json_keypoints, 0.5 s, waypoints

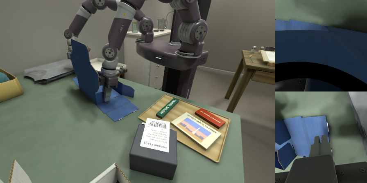R 524 -283 52, 9 41 -91, 12 -91 -39, 4. L 486 81 22, 20 1 -98, 10 -99 1, 6. Base. Camera 664 596 379, -50 -70 -52, -82 57 2
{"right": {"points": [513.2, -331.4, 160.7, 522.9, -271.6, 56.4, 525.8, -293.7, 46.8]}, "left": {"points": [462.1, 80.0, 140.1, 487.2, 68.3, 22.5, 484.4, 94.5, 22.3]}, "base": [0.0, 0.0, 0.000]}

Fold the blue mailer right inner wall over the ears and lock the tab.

{"right": {"points": [516.7, -370.1, 127.9, 527.0, -298.3, 31.3, 530.0, -321.8, 18.0]}, "left": {"points": [460.5, 93.4, 140.5, 485.9, 73.6, 24.4, 483.8, 93.3, 22.3]}}
